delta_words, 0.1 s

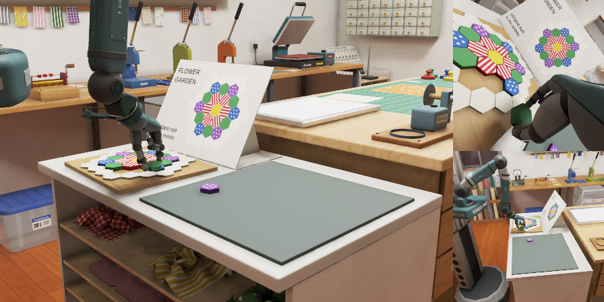R -185 337 1186, 14 99 0, 51 -8 86, 24, tips 15 19 125, 15 73 126, 7 44 64. Base. Camera 399, 0 25 97, 100 1 0

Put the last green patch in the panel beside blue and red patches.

R left 31 down 1 away 46 tipaway 2 ccw 7 close 15t501508499i501492499m500500500 B500500500
